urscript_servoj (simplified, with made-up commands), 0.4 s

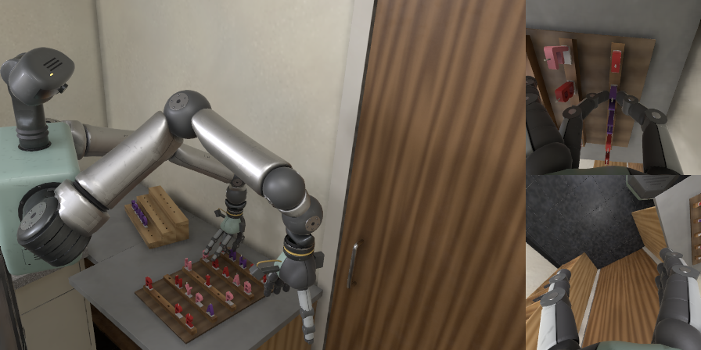R joints 128 -11 112 97 72 35 95, 501 -452 1297, 0 0 -100, 0 100 0, 126, tips 0 -75 145, 23 74 147, 0 74 147, -23 74 147. L joints 76 18 -112 38 -66 14 -45, 642 268 928, -6 -1 -100, 94 34 -6, 7, tips 0 12 145, 23 -102 129, 0 -12 147, -23 -103 129. Torso joints 932. Base. Camera 101 -1130 2006, 38 81 -45, 92 -40 5
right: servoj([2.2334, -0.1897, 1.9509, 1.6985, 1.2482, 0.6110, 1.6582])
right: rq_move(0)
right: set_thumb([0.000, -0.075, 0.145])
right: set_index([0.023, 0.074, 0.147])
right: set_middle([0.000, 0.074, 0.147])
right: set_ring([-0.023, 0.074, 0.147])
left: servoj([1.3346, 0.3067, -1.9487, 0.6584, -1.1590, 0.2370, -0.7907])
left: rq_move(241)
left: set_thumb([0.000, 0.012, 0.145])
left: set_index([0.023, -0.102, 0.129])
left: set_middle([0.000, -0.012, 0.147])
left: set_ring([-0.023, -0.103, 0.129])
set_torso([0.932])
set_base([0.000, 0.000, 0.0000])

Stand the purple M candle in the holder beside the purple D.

right: servoj([2.2336, -0.1902, 1.9505, 1.6995, 1.2483, 0.6107, 1.6577])
left: servoj([1.3472, 0.3223, -1.9386, 0.6915, -1.1697, 0.2245, -0.7804])
left: rq_move(255)
left: set_thumb([0.000, 0.003, 0.141])
left: set_index([0.023, -0.093, 0.137])
left: set_middle([0.000, 0.003, 0.140])
left: set_ring([-0.023, -0.093, 0.137])
set_base([0.000, 0.000, -0.0003])
